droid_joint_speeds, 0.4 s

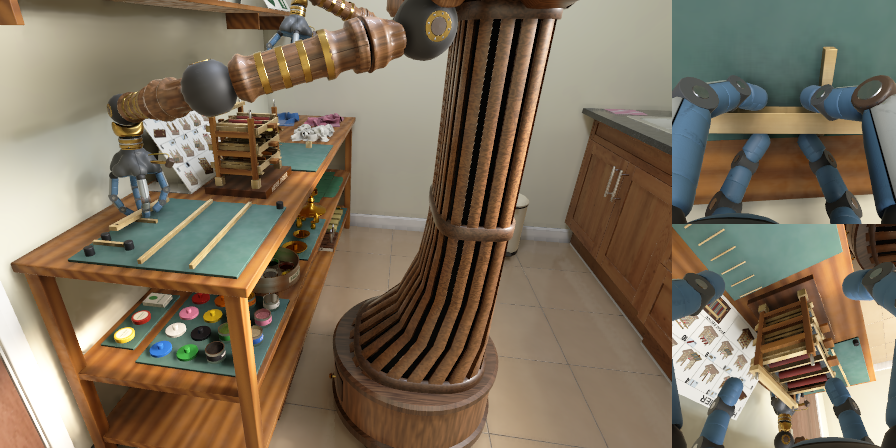R joints 88 86 -67 119 105 -99 -72, 517 -457 1179, 12 23 -97, -28 94 19, 140, tips 0 -80 179, 79 0 179, 0 79 179, -79 0 179. L joints 21 76 -94 58 77 -81 -9, 845 153 831, 0 6 -100, -67 74 5, 48, tips 0 34 179, 34 0 178, 0 -34 179, -34 0 179. Torso joints 335. Base. Camera 164 1143 1302, 10 -89 -44, -99 -11 0

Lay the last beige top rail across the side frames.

[0.00, 0.00, 0.00, 0.00, 0.00, 0.00, 0.00, 0.28, 0.000, 0.000, 0.000, 0.000, 0.000, 0.000, 0.000, 0.000, 0.000, 0.000, 0.000, 0.000, 0.00, 0.00, 0.00, 0.00, 0.00, 0.00, 0.00, 0.83, 0.000, -0.011, 0.000, -0.013, 0.000, 0.000, 0.000, 0.014, 0.000, 0.010, 0.000, 0.000, 0.000, 0.000, 0.000, 0.000]
